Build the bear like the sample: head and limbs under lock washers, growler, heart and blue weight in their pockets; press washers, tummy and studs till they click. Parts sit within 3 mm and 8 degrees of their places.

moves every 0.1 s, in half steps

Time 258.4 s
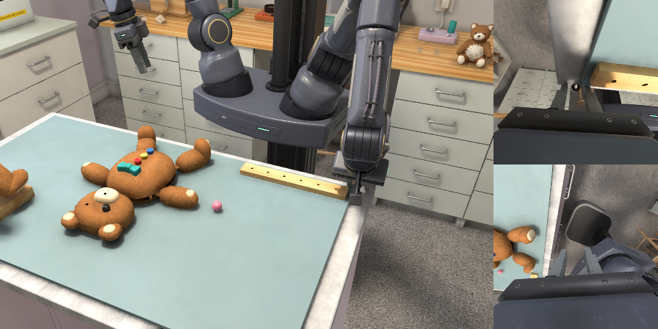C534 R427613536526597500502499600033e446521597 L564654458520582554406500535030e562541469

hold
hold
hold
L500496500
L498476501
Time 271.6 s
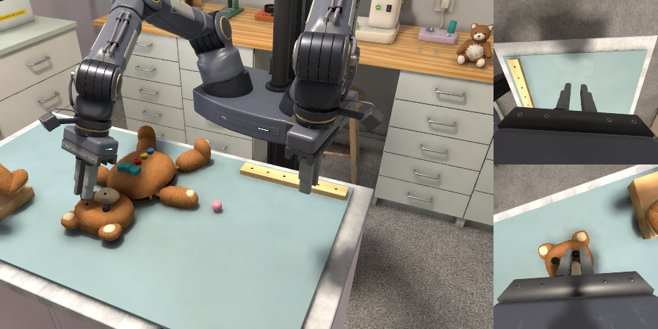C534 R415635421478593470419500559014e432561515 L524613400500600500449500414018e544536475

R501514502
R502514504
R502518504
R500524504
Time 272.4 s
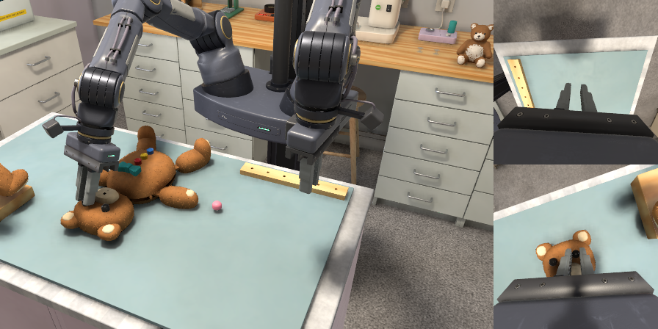C534 R415638421477592468419500559014e432562514 L524613401500600500449500414018e543536474

R502510504
R502504504
hold
hold
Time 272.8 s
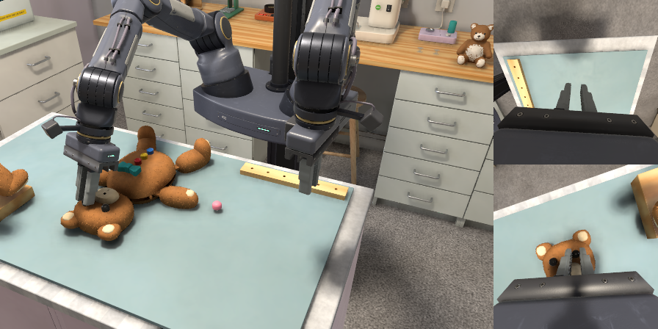C534 R415638421477592469419500559014e432562515 L524613400500600500449500414018e544536475

hold
hold
R501512502
R501522502
R502532504
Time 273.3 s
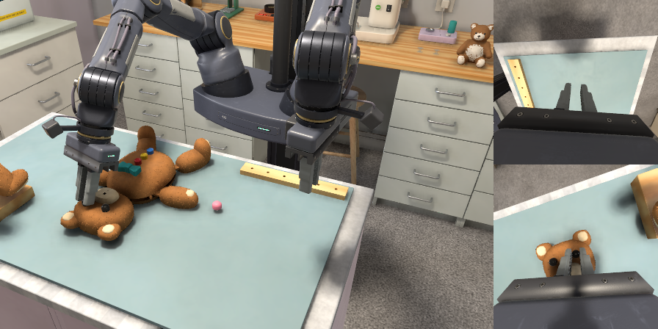C534 R415638421477592468419500559015e432562514 L524613401500600500449500414018e544536475

R502540504
R500542504
R502536504
R502516504
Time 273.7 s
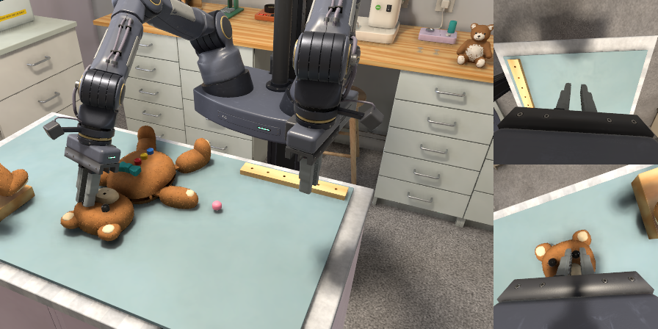C534 R415639421477592468419500559015e432562514 L524613401500600500449500414018e543536474

R502500504
R502496504
hold
hold
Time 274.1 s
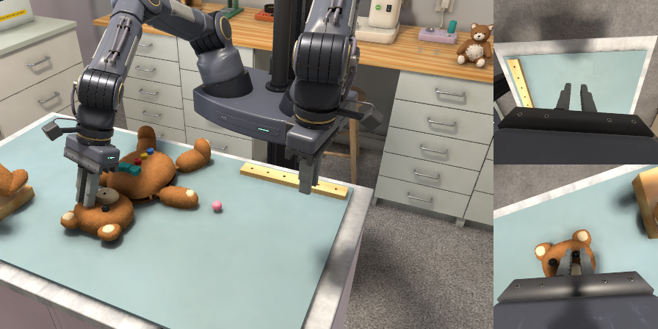C534 R415639421478592469419500559014e432562514 L524613400500600500449500414018e544536475

hold
hold
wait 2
R502494504
hold
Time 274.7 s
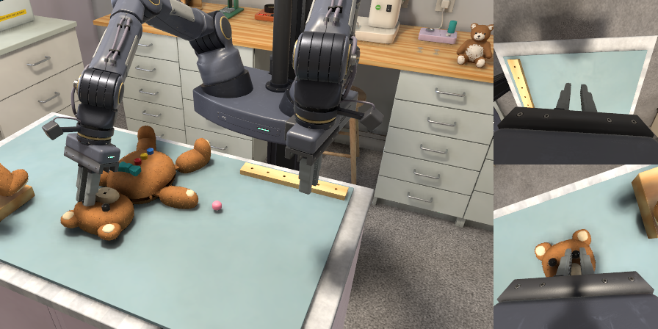C534 R415639421477592469419500559015e433562514 L524613400500600500449500414018e544536475

hold
hold
R499498503500500500520
hold
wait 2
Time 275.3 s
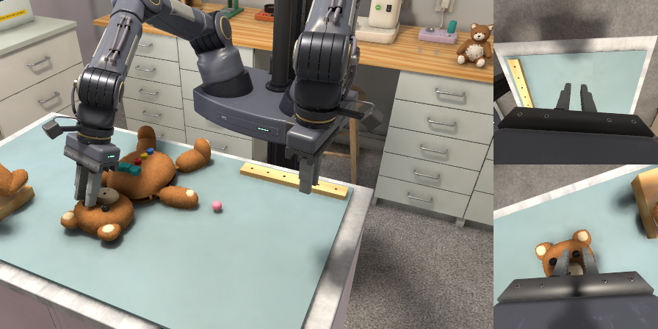C534 R415638421477592469419500559031e433562515 L524613400500600500449500414018e544536475

hold
hold
R502496504
R506476504
R518454506
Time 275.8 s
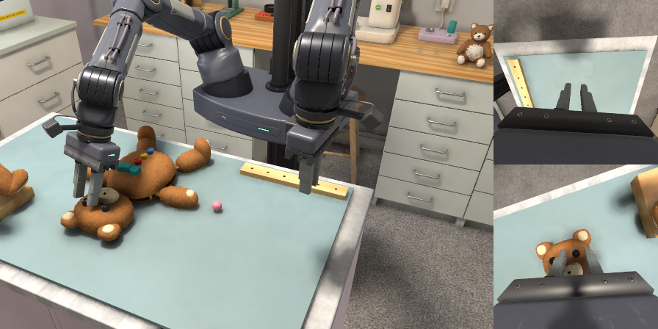C534 R416637421477593470419500559034e433561515 L524613400500600500449500414018e544536475

R547458508498496501500
R578478515496494502500
R601496518495492504500e533464510
R613508520493492505500e540468507
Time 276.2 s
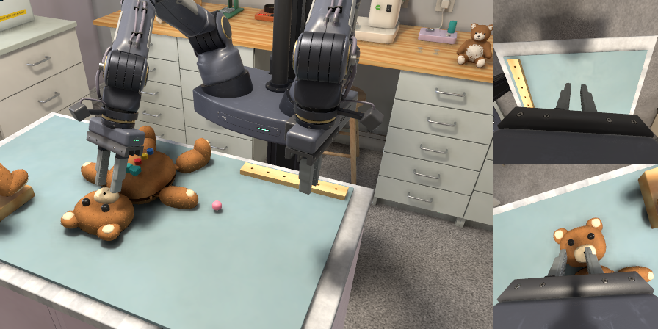C534 R431631423477591466417500556034e438553518 L524613400500600500449500414018e544536475

R617514520493492505500e548472501
R618514522494492502500
R620516521494490502500
R614516519494490502500
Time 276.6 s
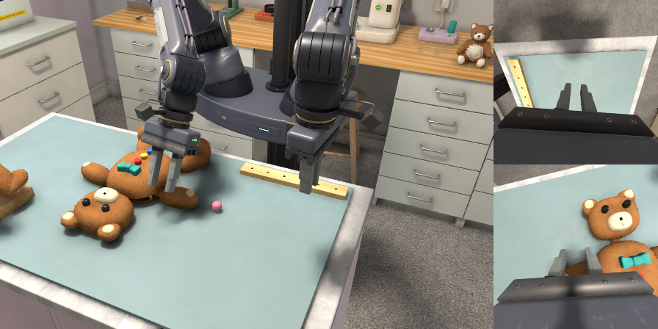C534 R456635427477589461413500550034e450547518 L524613400500600500449500414018e544536475

R613518520494492502500
R602522520494492502500
R579528517494494502500
R550530511496496502500
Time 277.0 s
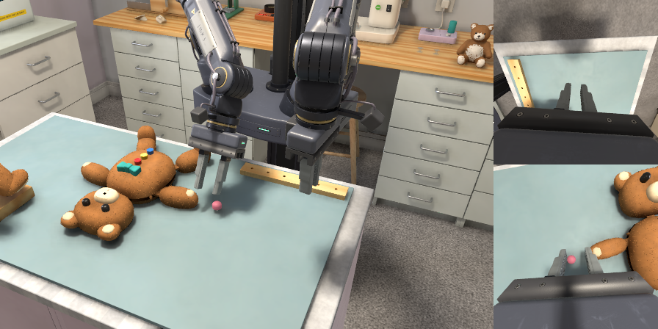C534 R478640431478587456411500545034e463545517 L524613400500600500449500414018e544536475

R522520506
hold
R499498503
hold
R499502503
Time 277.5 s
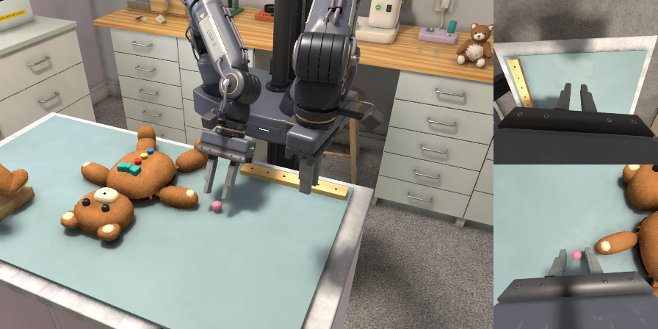C534 R481642432478587455410500544034e466546516 L524613400500600500449500414018e544536475

R499526503
R497546503
R500534504
hold
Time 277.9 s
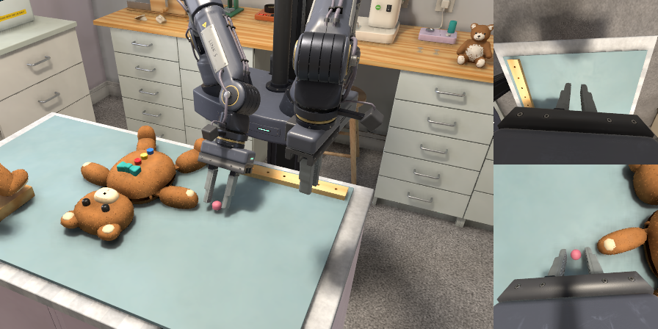C534 R481649432478587455410500544034e468549514 L524613400500600500449500414018e544536475

hold
R499498503
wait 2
R498500501
hold
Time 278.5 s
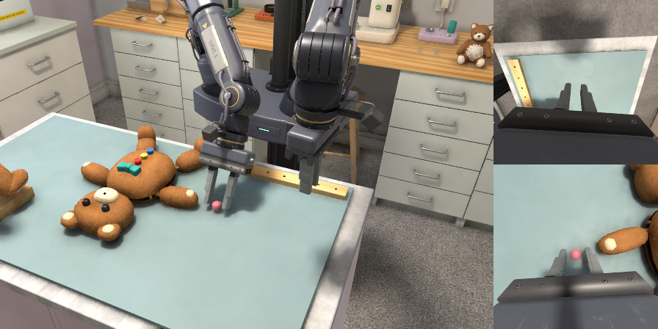C534 R481650432478587455410500544034e468549514 L524613400500600500449500414018e544536475

hold
hold
R499498503500500500466
hold
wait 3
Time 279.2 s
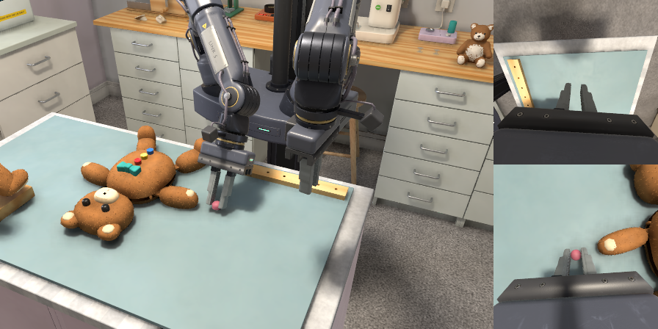C534 R481650432478587455410500544019e468549513 L524613400500600500449500414018e544536475

hold
R494484502
R485458500500498500500e472486512
R458442498e452480520
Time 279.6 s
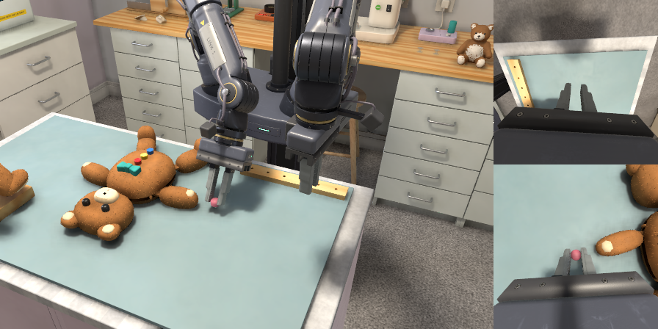C534 R480646431478587455410500544019e465548515 L524613400500600500449500414018e544536475

R422438496500498500500
R399448493500496500500
R385456490500496500500
R381464490500496500500
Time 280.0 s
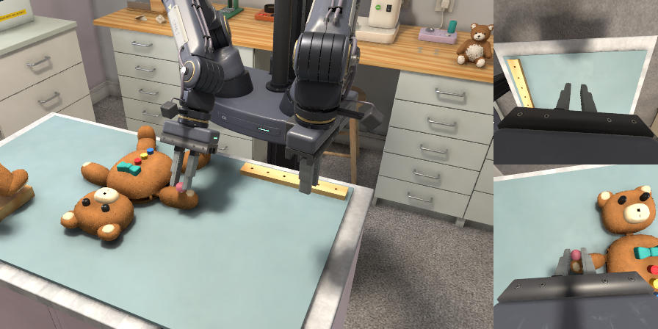C534 R460635429479587455409500541019e450544520 L524613400500600500449500414018e544536475

R382466489500496500500
R385468490498496501500
R383472491
R401486492498498501500
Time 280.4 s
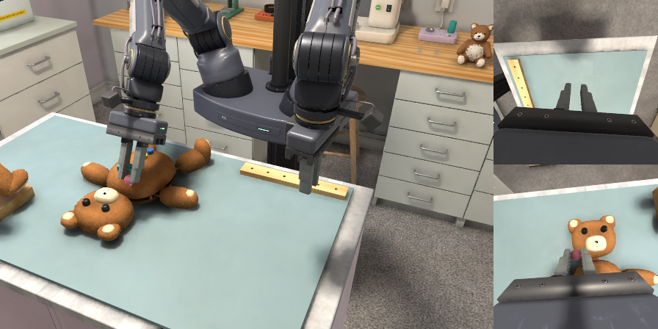C534 R435628426480587454408500539019e436546525 L524613400500600500449500414018e544536475

R426504494500498500500
R458512498500498500500
hold
R498498501
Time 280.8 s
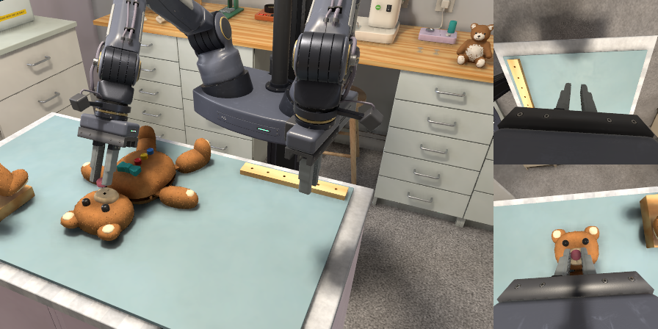C534 R424630425481587454407500538019e431549525 L524613400500600500449500414018e544536475

hold
hold
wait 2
R502498504
hold
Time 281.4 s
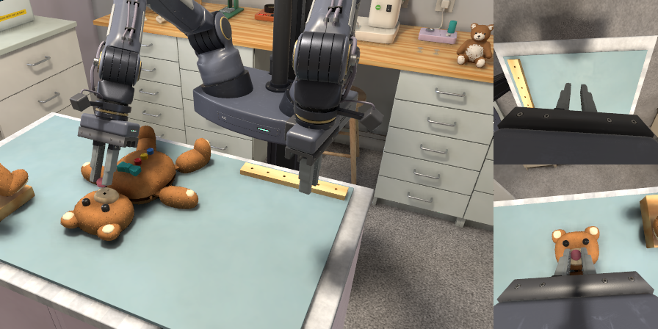C534 R424629425481587454407500538019e431549525 L524613400500600500449500414018e544536475

hold
R501498502
hold
R501500502
R499512503
R499522503
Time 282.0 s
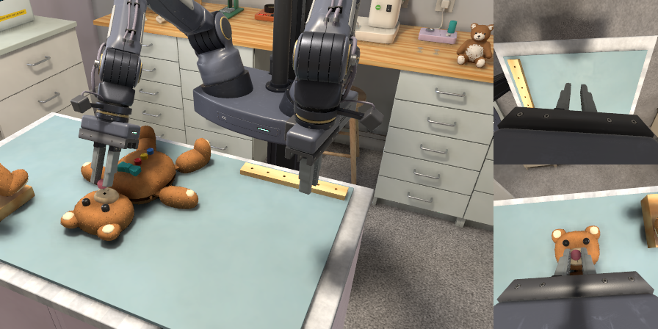C534 R424631425481587454407500538019e431549525 L524613400500600500449500414018e544536475

R500522504
R500516504
R499516503e491512495
R499520503
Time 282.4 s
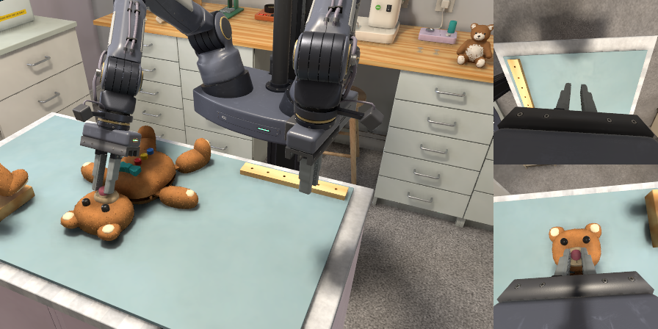C534 R424635425481586454407500538019e430551524 L524613400500600500449500414018e544536475

R501522502
R502528504
hold
hold
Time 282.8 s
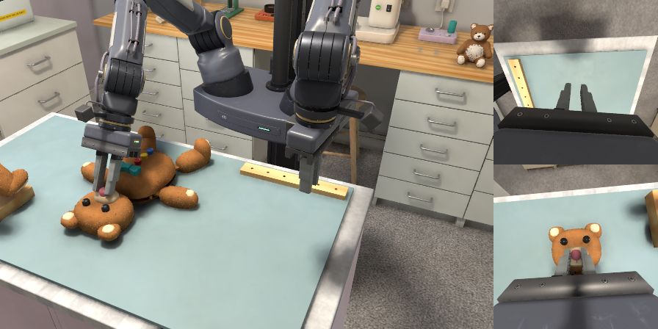C534 R424636425480585452408500538019e431551524 L524613401500600500449500414018e543536474

R499514503
R499504503
R499502503
hold
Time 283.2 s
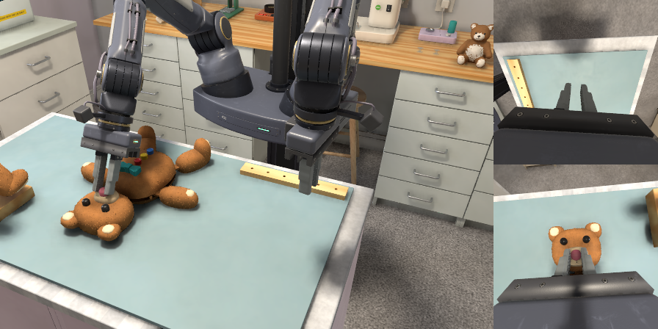C534 R424636425481586453408500538019e430551524 L524613400500600500449500414018e543536474

R501502502
hold
R501498502500500500500
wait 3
R501498502500500500510
R501498502500500500506
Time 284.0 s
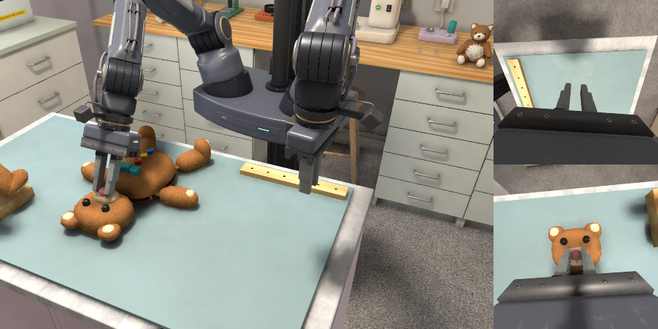C534 R424636425480586454408500538019e430551524 L524613400500600500449500414018e544536475

hold
hold
hold
hold
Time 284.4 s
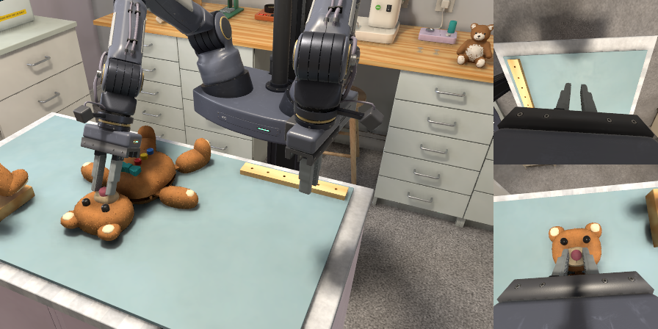C534 R424636425481586454408500538025e430551524 L524613400500600500449500414018e544536475

R499498503
R499478507
R497450514502500499500
R490442543507498497500
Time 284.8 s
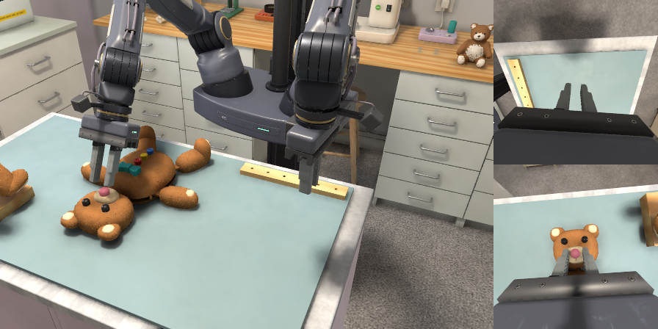C534 R424629427481587455407500538025e430549526 L524613400500600500449500414018e544536475

R479448578515500494500
R470462608520500491500
R469472622522500491500
R469478626524500490500
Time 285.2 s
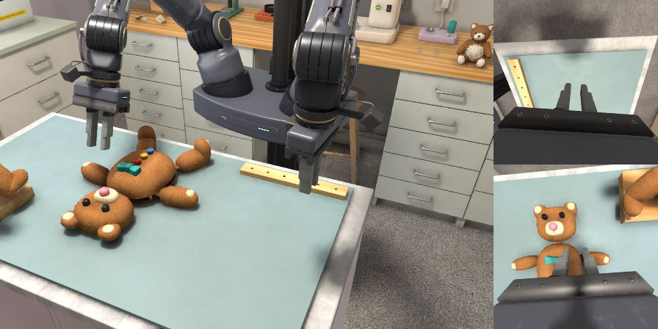C534 R417621450486594468407499538025e425540541 L524613400500600500449500414018e544536475

R467480627524500490500
R466482630526500489500
R468480629526500489500
R469480626524500490500
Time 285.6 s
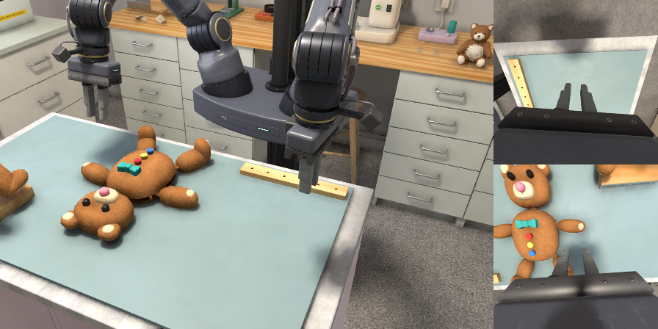C534 R409617477493599485407499537025e422534558 L524613400500600500449500414018e544536475

R468480629524500490500e496484569
R472482609522500491500
R476484593518500492500
R487490556511500495500
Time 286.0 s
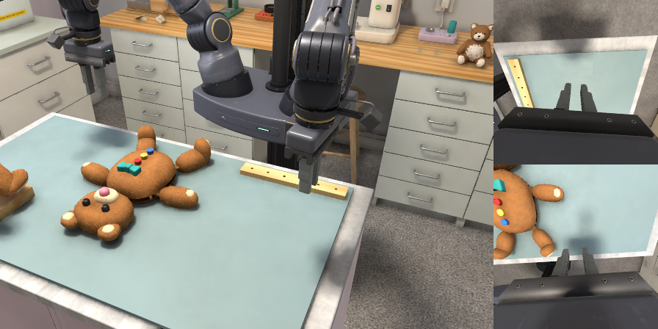C534 R404613498499600498407500537025e423530571 L524613400500600500449500414018e544536475

R495496524
hold
hold
hold
hold
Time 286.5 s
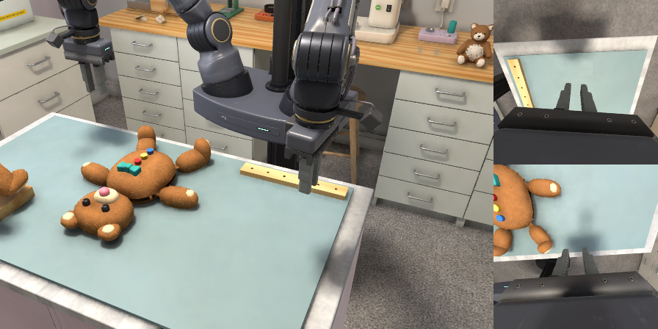C534 R403613499500600500407500537025e423530572 L524613400500600500449500414018e544536475

R509506470498500501540
R520512435496500502540
R528518406493500503540
R531520394491500504532
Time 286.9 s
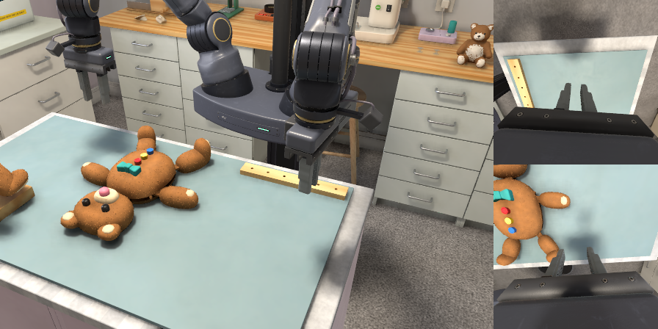C534 R407616487499600497407500537049e421533563 L524613400500600500449500414018e544536475

R531520389491500504500
R533520388491500504500
R533522388489500505500
R533522388489500505500
